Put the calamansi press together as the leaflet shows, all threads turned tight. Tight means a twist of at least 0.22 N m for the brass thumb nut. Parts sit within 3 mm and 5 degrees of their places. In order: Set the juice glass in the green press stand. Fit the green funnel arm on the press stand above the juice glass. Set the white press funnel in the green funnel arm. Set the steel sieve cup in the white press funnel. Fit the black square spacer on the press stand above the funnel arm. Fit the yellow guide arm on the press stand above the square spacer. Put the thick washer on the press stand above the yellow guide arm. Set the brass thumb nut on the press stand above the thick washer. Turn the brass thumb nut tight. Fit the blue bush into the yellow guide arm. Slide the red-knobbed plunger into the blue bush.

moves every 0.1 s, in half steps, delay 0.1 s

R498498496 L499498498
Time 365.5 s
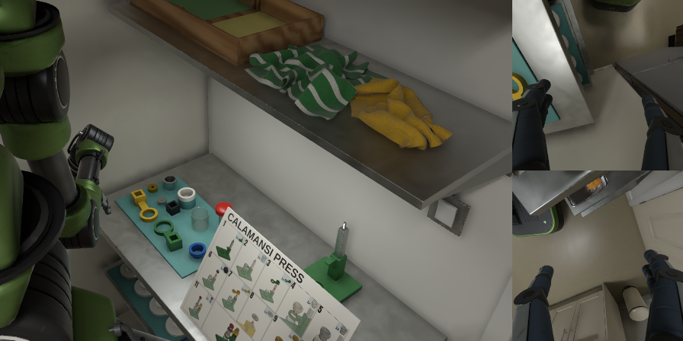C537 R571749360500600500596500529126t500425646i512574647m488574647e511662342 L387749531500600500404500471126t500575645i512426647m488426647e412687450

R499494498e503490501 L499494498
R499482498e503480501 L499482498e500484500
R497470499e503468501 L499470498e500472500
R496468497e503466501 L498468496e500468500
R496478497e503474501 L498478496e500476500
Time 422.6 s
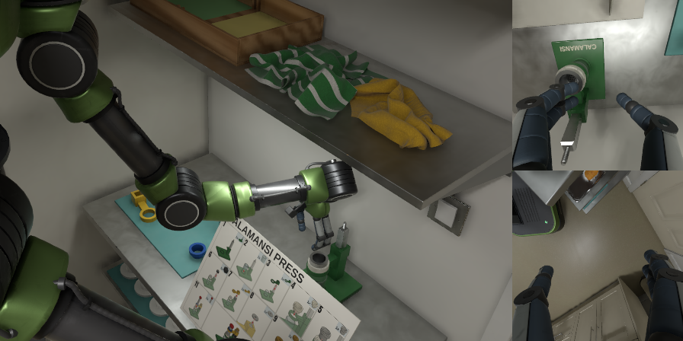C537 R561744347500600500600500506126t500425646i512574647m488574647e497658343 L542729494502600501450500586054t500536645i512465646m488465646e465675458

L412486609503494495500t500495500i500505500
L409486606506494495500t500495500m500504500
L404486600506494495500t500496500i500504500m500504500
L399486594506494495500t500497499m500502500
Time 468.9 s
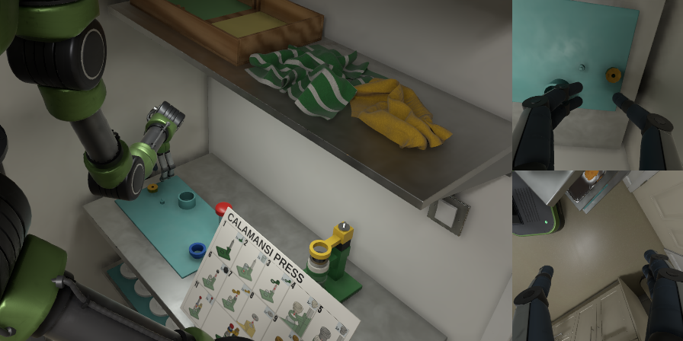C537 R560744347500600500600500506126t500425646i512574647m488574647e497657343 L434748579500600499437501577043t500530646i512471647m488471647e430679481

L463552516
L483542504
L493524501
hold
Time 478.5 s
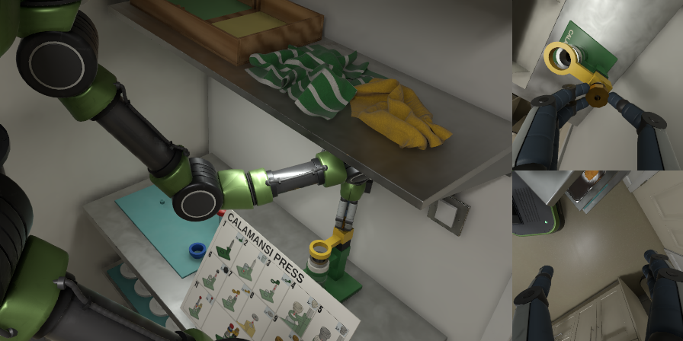C537 R561744347500600500600500506126t500425646i512574647m488574647e497658343 L565718494498600499543501590024t500522645i512481646m488482646e474670459

L497498497502598499500t500490497i500509497m500505498
Lt500497499i500503499m500502499
L497498500500516497500t500501500i500499500m500499500
L497498500499458498500t500502500i500498500m500498500
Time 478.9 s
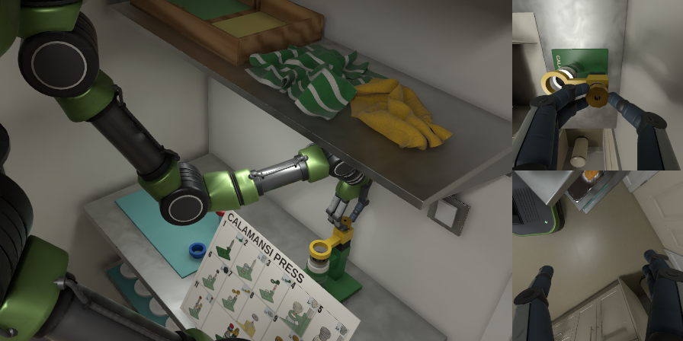C537 R561744347500600500600500506126t500425646i512574647m488574647e497658343 L565718493498600502585501552025t500523645i512480646m488481646e467673460

L497500500499410498500t500503500i500497500m500497500
L497498500499378498500t500504500i500496500m500496500
L497498500500364497500
L497496503503358497500t500502500
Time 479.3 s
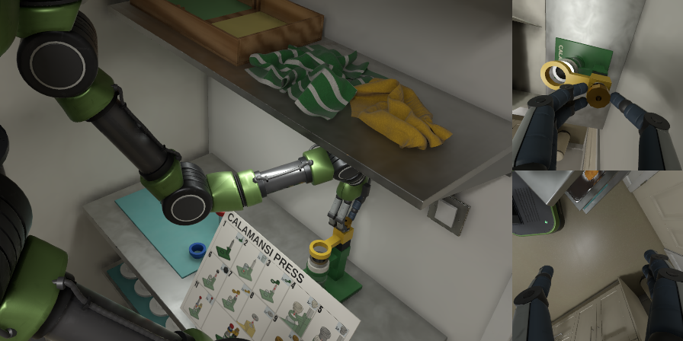C537 R561744347500600500600500506126t500425646i512574647m488574647e497658343 L564718493498600499554502584033t500527646i512476646m488478646e472671459

L498496501503358497500t500500499i500498500m500497500
L498496501503358497500t500499500
L497496500503362497500t500496500i500503500m500503500
L496496501503376500500
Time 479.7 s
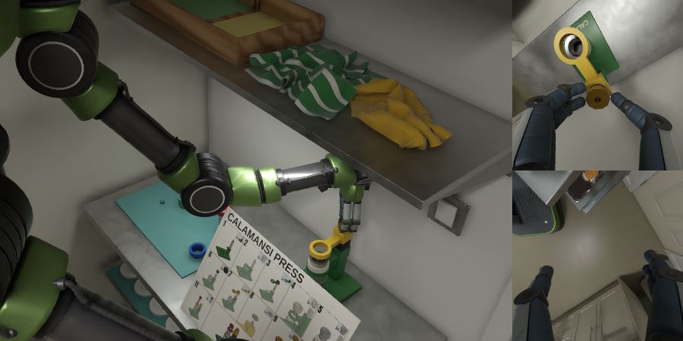C537 R561744347500600500600500506126t500425646i512574647m488574647e497658343 L564718493500600499478501597036t500528645i512474646m488475646e484662460

L496496501501402502500t500495500i500504500
L496496501501462502500t500495500i500504500m500504500
L497498500500524500500t500495500i500504500m500499500
L497498500500584500500t500501500i500504500
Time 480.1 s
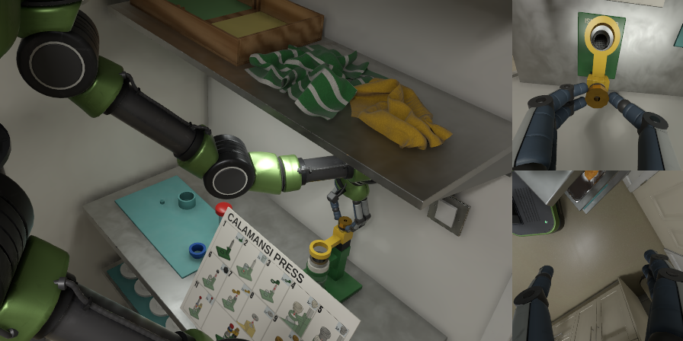C537 R561744347500600500600500506126t500425646i512574647m488574647e497658343 L564718494500600500435500576028t500523646i512478646m488478646e490656462

L496498498500622500500t500497499i500502500m500502500
L499498498500642500500t500491497i500505499m500506499
L499498498500650500500t500489496i500505498m500507498
L500498500502652499500t500488496i500506498m500507498
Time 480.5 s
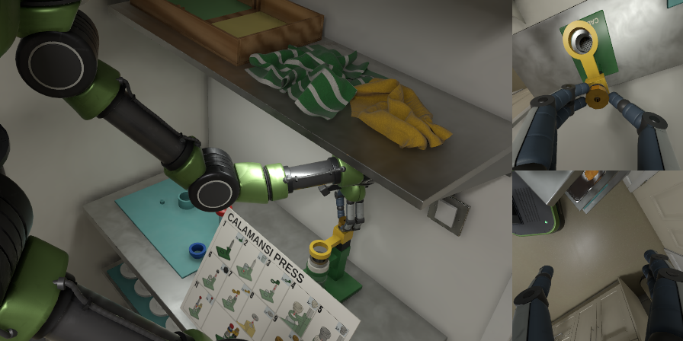C537 R560744347500600500600500507126t500425646i512574647m488574647e497658343 L564718494500600499495501600026t500523645i512480647m488479646e478667459

L499498498502650499500t500488496i500507498m500507498
L500496497503634497500t500487496i500507498m500508498
L500496497502610496500
L500496497500572497500
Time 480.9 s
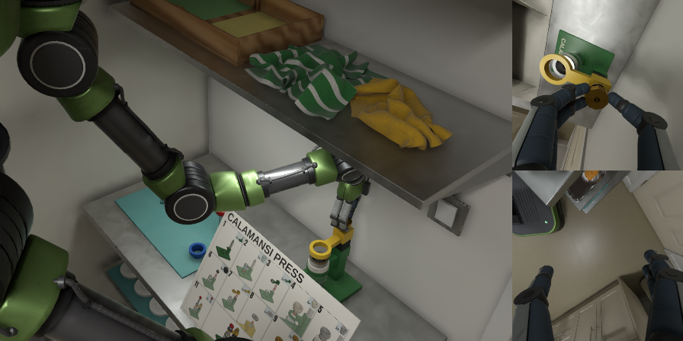C537 R561744347500600500600500507126t500425646i512574647m488574647e497658343 L564718494499600500563501578025t500522645i512480646m488479646e470672460

hold
Lt500489497i500506498m500507498
Lt500488496i500507497m500508497
Li500508497m500509497
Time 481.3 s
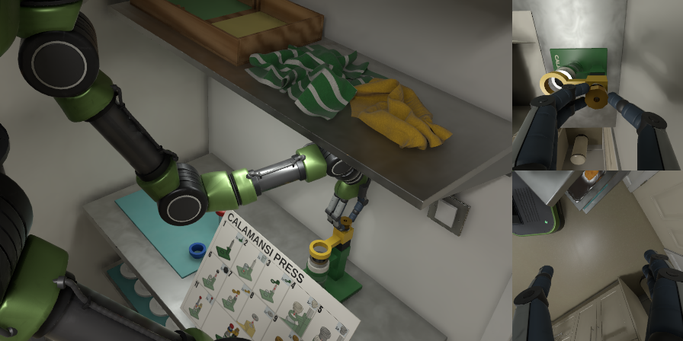C537 R560744347500600500600500506126t500425646i512574647m488574647e497658343 L564718494500600501584500554025t500522645i512480646m488479646e467674461

hold
L497496497499496498500t500494498i500504499m500505499
L497496497499490498500t500500501i500500501m500500501
L497496497500466500500t500502500i500498500m500498500
L497498497500428500500t500503500i500497500m500497500
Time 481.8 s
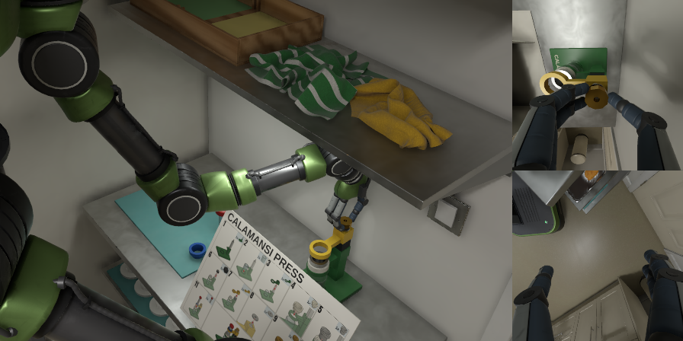C537 R561744347500600500600500506126t500425646i512574647m488574647e497658343 L564718494500600500583500556028t500523646i512479647m488478647e467674460

L497498497500394500500t500503499i500496499m500496499
L497498500500374500500i500496500m500497500
L498498501502368499500
L498498501502366499500t500501500i500499500
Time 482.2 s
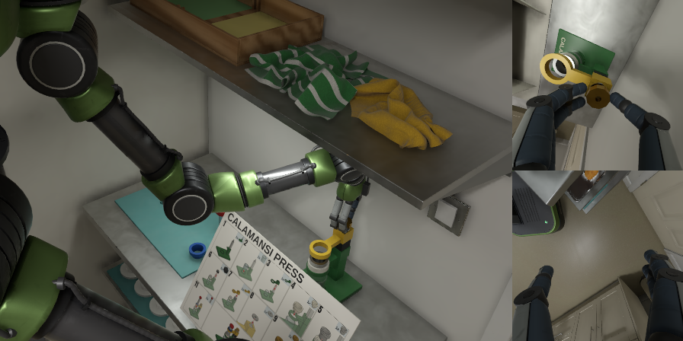C537 R561744347500600500600500506126t500425646i512574647m488574647e497658343 L564718493500600499540501592034t500526645i512476646m488474646e474670459

L497498500502364499500i500499500
L497496500500364500500i500499500
L496496501501374502500t500496500i500504500m500504500
L496496501501390502500
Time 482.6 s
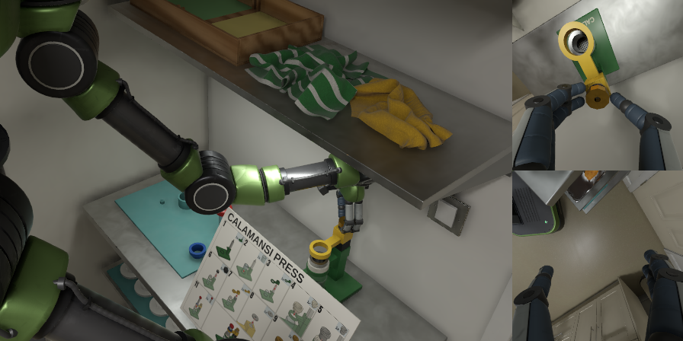C537 R561744347500600500600500506126t500425646i512574647m488574647e497658343 L564718493501600499466501594035t500527645i512475646m488474646e486660461

L496496501501436502500m500504500
L497496500501496502500t500496500i500504500m500504500
L497498500500558500500t500501500i500499500m500504500
L499498498500606500500m500505500
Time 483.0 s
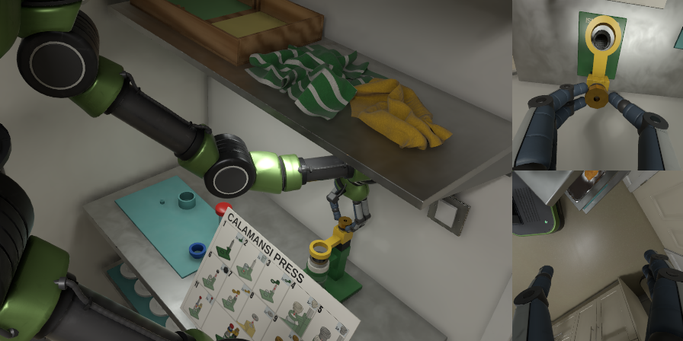C537 R561744347500600500600500506126t500425646i512574647m488574647e497658343 L564718494500600500439500579028t500523645i512478647m488479646e489657462

L497498500500634500500t500497499i500503499m500501499
L496498498500648500500t500491498i500507499m500504499
L496498501502652499500t500486496i500510497m500507497
L497498500502654499500m500509497
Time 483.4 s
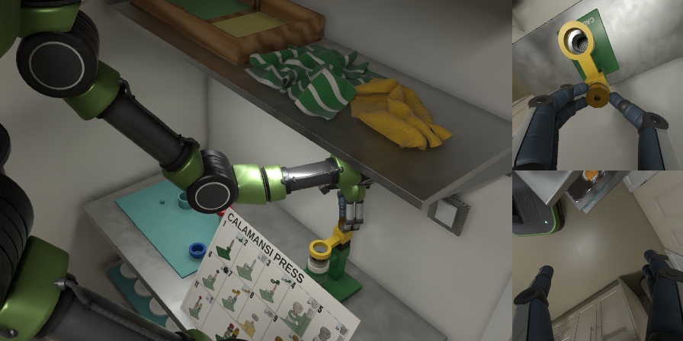C537 R561744347500600500600500506126t500425646i512574647m488574647e497658343 L565718494500600499495501600026t500523645i512479646m488480646e480665460

L497496500503644497500t500487496i500509498m500510497
L497496500503624497500m500509497
L497496500503588497500t500494498i500504499m500505499
L497496500500546497500t500500499i500500499m500499500
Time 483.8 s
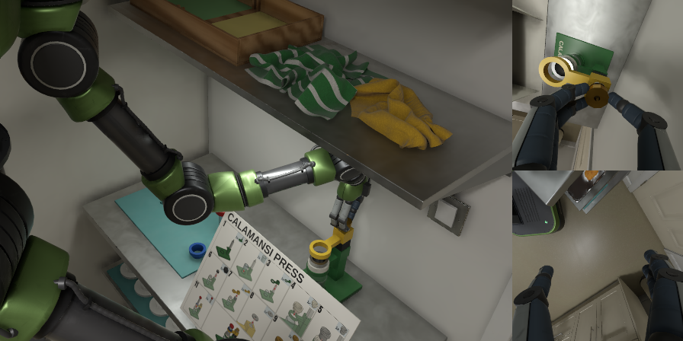C537 R561744347500600500600500506126t500425646i512574647m488574647e497658343 L565718494499600500569501572024t500522645i512480646m488481646e469672460

L497498500500492497500t500502500i500499500m500498500
L496498501499438498500t500502500i500497500m500497500
L496498501500396500500t500503500i500496500m500496500
L497498500500374500500
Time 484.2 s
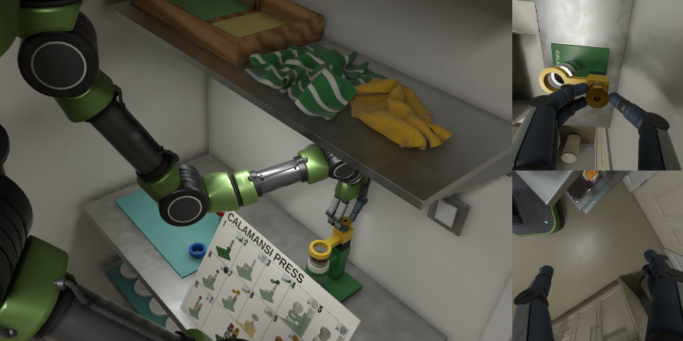C537 R560744347500600500600500506126t500425646i512574647m488574647e497658343 L564718494500600500570500572029t500525645i512478646m488478646e469672460

L498496501502366499500t500502500
L500496500502366499500m500498500
L498496501502366499500i500499500m500498500
L497496500502366499500i500498500m500498500
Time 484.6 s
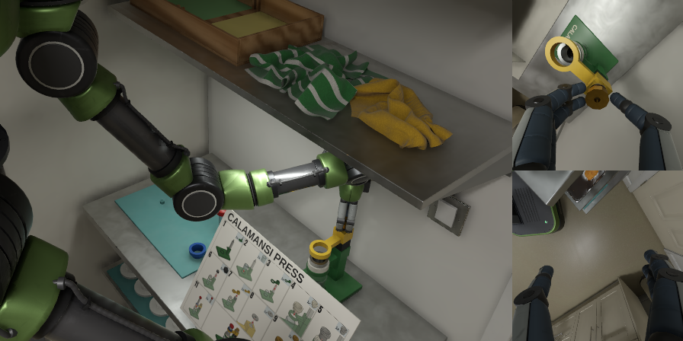C537 R561744347500600500600500507126t500425646i512574647m488574647e497658343 L564718494500600499512501599034t500527645i512475646m488476646e477668459

L497496500503374500500t500496500i500504500m500505500
L496496501501390502500m500505500
L496496501501434502500
L496496501500496500500t500496500i500504500m500505500
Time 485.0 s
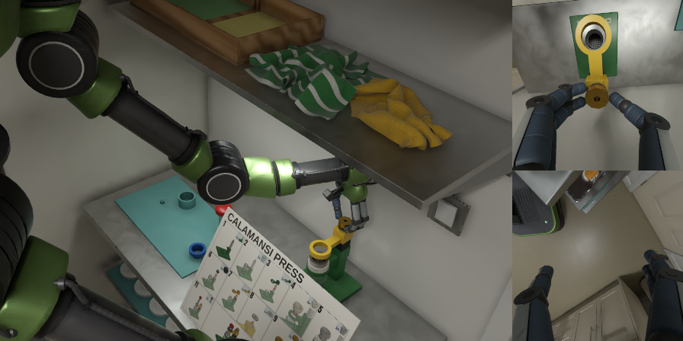C537 R561744347500600500600500506126t500425646i512574647m488574647e497658343 L564718494500600500439500579029t500524645i512478646m488478646e490656462

L496498498500558500500t500500501i500500501m500501500
L499498498500606500500t500496499i500503499m500504499
L496498498500634500500t500491497i500508498m500507498
L497498500501648502500t500488495i500510497m500509497
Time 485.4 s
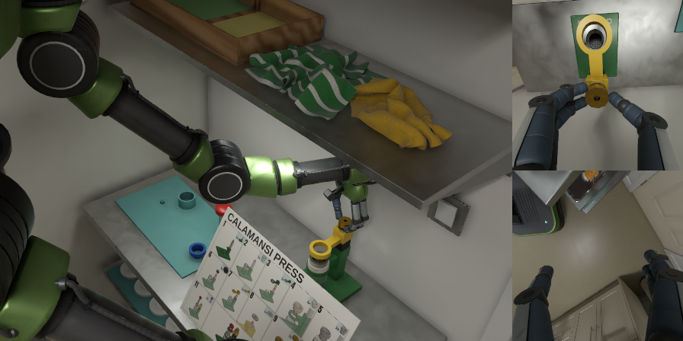C537 R561744347500600500600500506126t500425646i512574647m488574647e497658343 L564718494500600500456500590028t500523646i512478647m488479647e486660461

L497498500503652500500i500508498
L497498500502652499500t500488496i500508498m500510497
L497496500502642499500
L497496500500624497500m500509497
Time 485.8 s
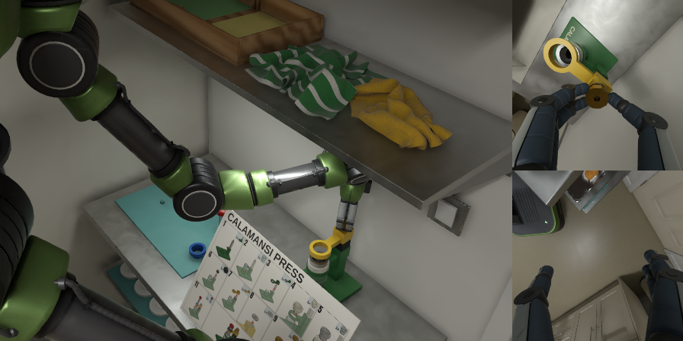C537 R561744347500600500600500506126t500425646i512574647m488574647e497658343 L564718494499600499537501593024t500522644i512480646m488481646e474670459

L497496500502592496500
L498496501502554496500
hold
hold
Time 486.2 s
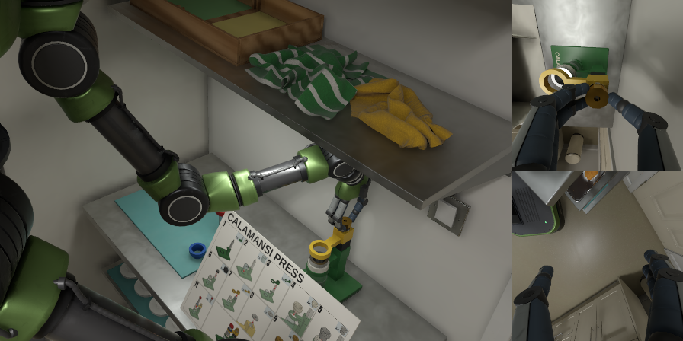C537 R561744347500600500600500506126t500425646i512574647m488574647e497658343 L565718494500600501583500556024t500522644i512480646m488481646e467674460

hold
hold
L497496500500494500500t500491497i500506498m500507498
L497496500500482500500t500497499i500502499m500503499
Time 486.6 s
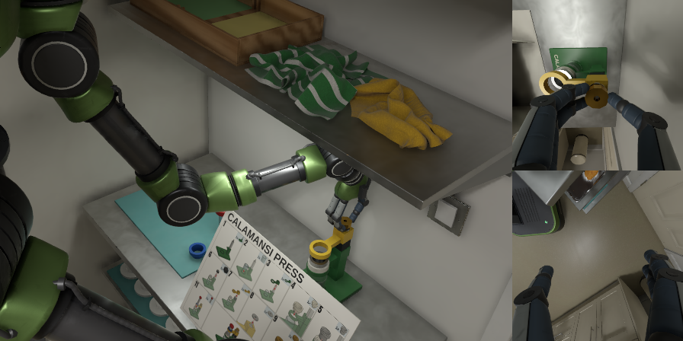C537 R561744347500600500600500506126t500425646i512574647m488574647e497658343 L565718494500600501584500554024t500522644i512480646m488481646e466674460

L497496500500448500500t500501500i500499500m500499500
L497496500499412498500t500502500i500498500m500498500
L497498500499382498500t500503500i500497500m500497500
L497498500500370500500t500503500i500496500m500497500
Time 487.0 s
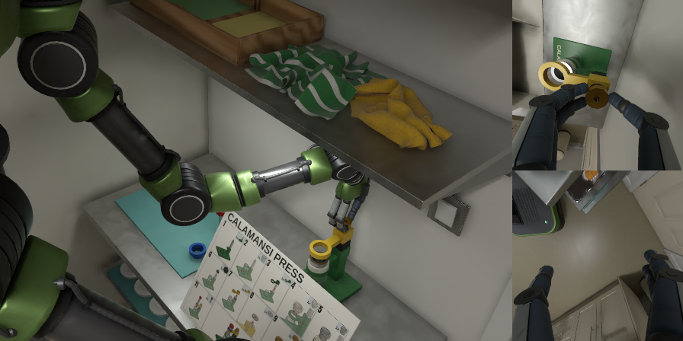C537 R561744347500600500600500507126t500425646i512574647m488574647e497658343 L564718494500600500563500577029t500524645i512478646m488478646e469673460

L497498500502366499500t500502500
L497496500503364500500t500501500i500497500m500498500
L497498500503364500500i500498500m500498500
L497496500501368502500t500497501i500504500m500504500
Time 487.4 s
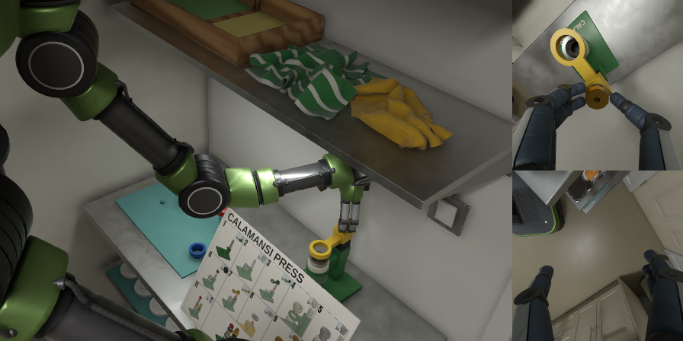C537 R561744347500600500600500506126t500425646i512574647m488574647e497658343 L564718494500600500484500599034t500526645i512474646m488475647e481664460

L497496500500382500500
L496496501500408500500t500496500m500505500
L496496501500466500500t500495500i500505500m500505500
L497498500500526500500t500499500i500501500m500501500
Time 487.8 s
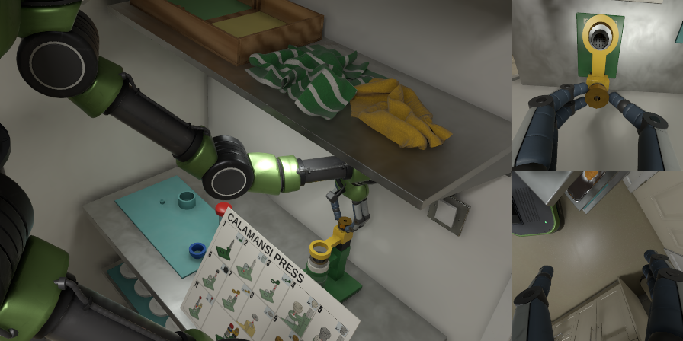C537 R561744347500600500600500506126t500425646i512574647m488574647e497658343 L564718494500600500436500577029t500524646i512478646m488479647e489657462

L497498500500586500500t500495499i500503499m500504499
L499498498500622500500t500491496i500507497m500508497
L497498500503642500500t500487495i500511497m500510497
L497496500503650500500i500510497
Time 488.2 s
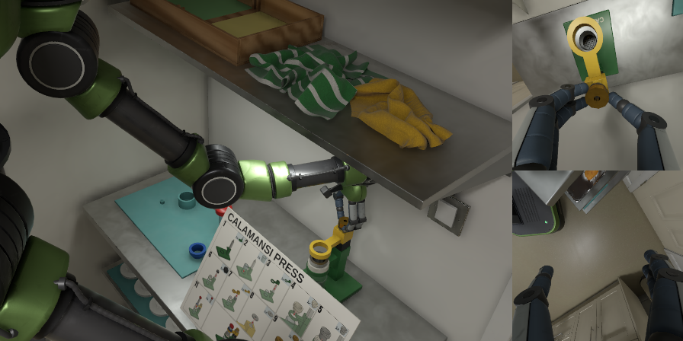C537 R561744347500600500600500506126t500425646i512574647m488574647e497658343 L564718494500600499475501597025t500522645i512479646m488481646e485661461

L497496500502652499500t500488496i500510497
L497496500502650499500
L497496500502634499500
L497496500502610496500t500491497i500507498m500507498
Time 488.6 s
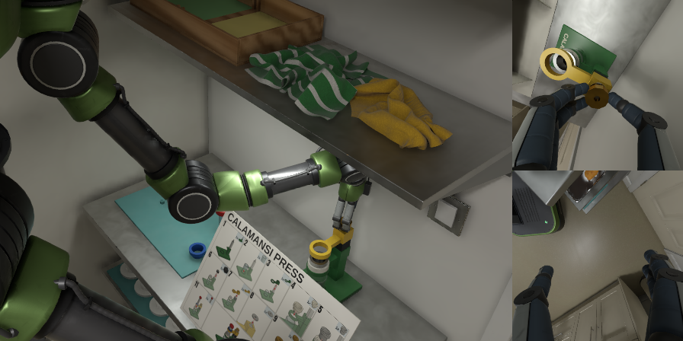C537 R561744347500600500600500506126t500425646i512574647m488574647e497658343 L565718494499600500563501578024t500522645i512480646m488481646e470672460

Lt500497499i500502499m500502499
L497496500500520497500t500501500i500499500m500499500
L497496500499462498500t500502500i500498500m500498500
L497496500499414498500t500503500i500497500m500497500
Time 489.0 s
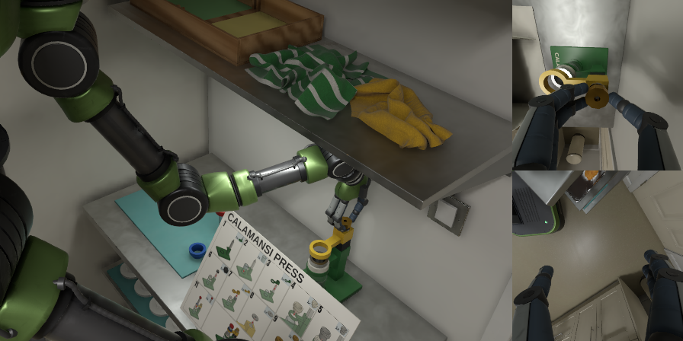C537 R560744347500600500600500506126t500425646i512574647m488574647e497658343 L564718494500600500581500559027t500523645i512478646m488480646e467673460

L497498500500384500500t500503500i500496500m500496500
L497498500502370499500
L498496501502366499500m500497500
L498496501502364499500m500497500
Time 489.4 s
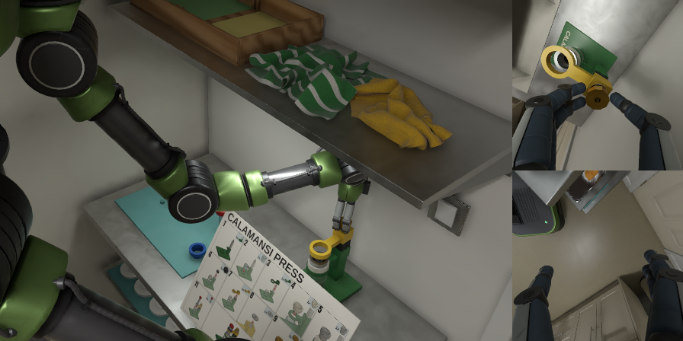C537 R561744347500600500600500507126t500425646i512574647m488574647e497658343 L564718494500600499522501598034t500527645i512475646m488476646e475669459

L498496501502364499500t500501500i500499500
L497496500501368502500t500497500i500504500m500504500
L497496500501382502500t500496500
L496496501501408502500i500504500
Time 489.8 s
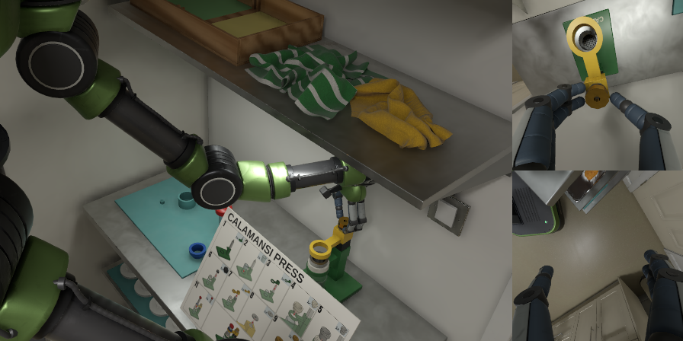C537 R561744347500600500600500506126t500425646i512574647m488574647e497658343 L564718494501600500458501591033t500526645i512476646m488476646e484662460

L496496501501466502500t500496500i500504500m500505500
L496498498500526500500t500501500i500504500m500505500
L497498500500586500500t500499500i500501500m500502500
L496498498500622500500t500494498i500505498m500505498
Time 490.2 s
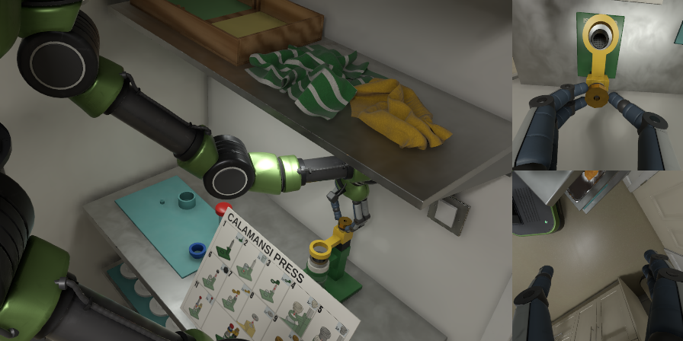C537 R561744347500600500600500506126t500425646i512574647m488574647e497658343 L564718494500600500443500582028t500524645i512479647m488479647e490656462

L497498500500644500500t500487496i500508497m500507497
L497498500500652500500t500487496i500509497m500508497
L497498500502654499500t500487496
L496496498503650497500m500508497
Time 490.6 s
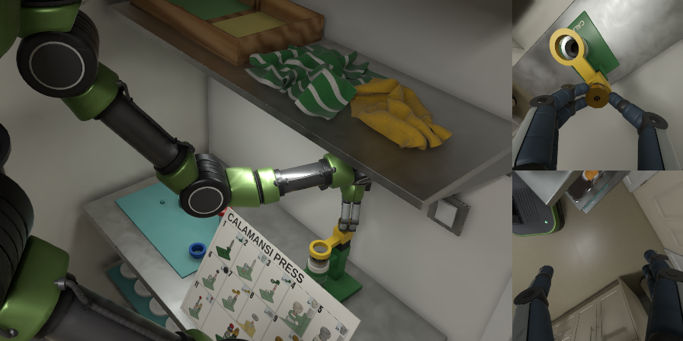C537 R561744347500600500600500506126t500425646i512574647m488574647e497658343 L565718494499600499516502599025t500522645i512480646m488480646e478666460

L497496500503634497500
L497496500503610497500
L497496500502572496500
L497496500500540497500
